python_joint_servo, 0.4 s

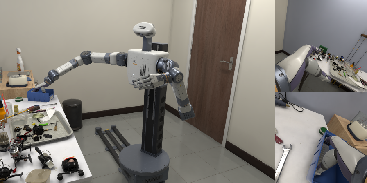R joints 82 78 -108 65 64 -33 70, 541 -711 31, 17 6 -98, 56 -83 5, 96, tips 15 -17 121, 22 113 121, 4 111 124, -13 111 119, -30 108 100. L joints 19 35 23 126 70 -70 51, 516 274 345, 39 -82 -41, -91 -29 -29, 96, tips 15 12 123, 21 -106 124, 4 -106 125, -13 -107 122, -28 -104 102. Torso joints 615. Base. Camera 1505 1000 671, -77 -57 -29, -60 80 4
right.servo_j([1.424, 1.358, -1.890, 1.143, 1.121, -0.581, 1.215])
right.gripper.move(0.096)
right.move_thumb(0.015, -0.017, 0.121)
right.move_index(0.022, 0.113, 0.121)
right.move_middle(0.004, 0.111, 0.124)
right.move_ring(-0.013, 0.111, 0.119)
right.move_little(-0.030, 0.108, 0.100)
left.servo_j([0.324, 0.611, 0.394, 2.206, 1.216, -1.229, 0.884])
left.gripper.move(0.096)
left.move_thumb(0.015, 0.012, 0.123)
left.move_index(0.021, -0.106, 0.124)
left.move_middle(0.004, -0.106, 0.125)
left.move_ring(-0.013, -0.107, 0.122)
left.move_little(-0.028, -0.104, 0.102)
torso.move(0.615)
base.move(0.000, 0.000, 0.000)

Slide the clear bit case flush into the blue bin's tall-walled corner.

right.servo_j([1.420, 1.372, -1.891, 1.167, 1.062, -0.563, 1.254])
right.move_index(0.021, 0.112, 0.121)
right.move_middle(0.004, 0.112, 0.124)
right.move_little(-0.029, 0.110, 0.099)
